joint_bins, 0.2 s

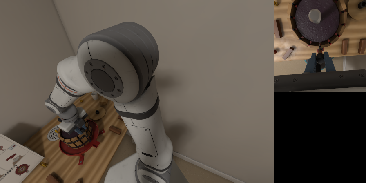R joints -40 9 124 -1 48 1, 368 252 239, 0 -1 -100, 63 -78 1, 19. Torso joints 508. Base. Camera -3 112 765, 65 -34 -68, -46 -89 0

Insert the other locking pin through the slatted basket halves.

128 132 131 128 121 128 1 128 128 128 128
